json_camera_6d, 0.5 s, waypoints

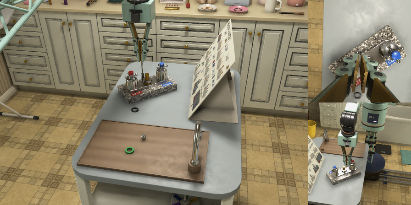R -55 -203 1383, 3 83 55, 97 11 -22, 4. Base. Camera 765, -3 -83 -56
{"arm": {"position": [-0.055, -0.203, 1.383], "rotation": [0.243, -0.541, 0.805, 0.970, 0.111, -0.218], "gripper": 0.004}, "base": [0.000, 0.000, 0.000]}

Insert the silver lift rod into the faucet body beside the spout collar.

{"arm": {"position": [-0.055, -0.192, 1.391], "rotation": [0.243, -0.541, 0.805, 0.970, 0.110, -0.218], "gripper": 0.000}, "base": [0.000, 0.000, 0.000]}
